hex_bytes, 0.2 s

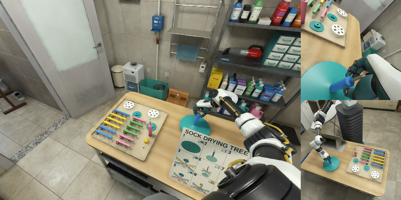R 316 653 577, 0 100 -1, -72 1 70, 17, tips 14 31 124, 24 64 125, 6 62 124, -10 40 62, -21 40 56. Base. Head -30 42. Camera 790, 0 67 74, 100 0 0

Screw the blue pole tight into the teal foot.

8058048007FB806AD5FA78008008008017F17F48008008008017FC7F37FC8017EE800800800800800
